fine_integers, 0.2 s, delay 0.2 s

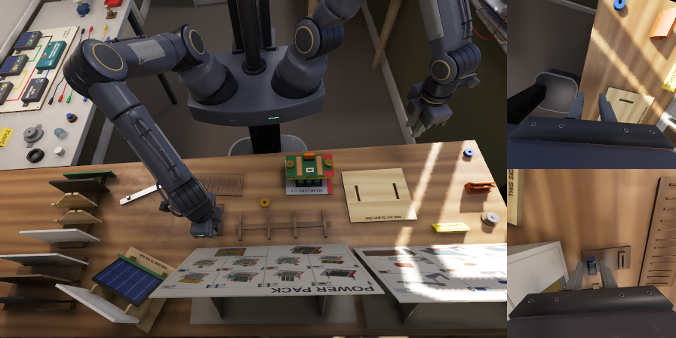R 533 -129 884, -1 1 -100, -100 2 1, 30. L 303 450 982, 0 0 -100, 99 17 0, 27. Base. Camera 787 77 1659, -49 -10 -87, 0 99 -11
53296,-12916,88354,22003,-22417,-124,2971,30283,45010,98160,20244,23970,19,2680,0,0,0

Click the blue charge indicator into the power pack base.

53301,-12939,88388,22022,-22431,-25,0,30288,44986,98163,20246,23973,19,2680,1,-1,0
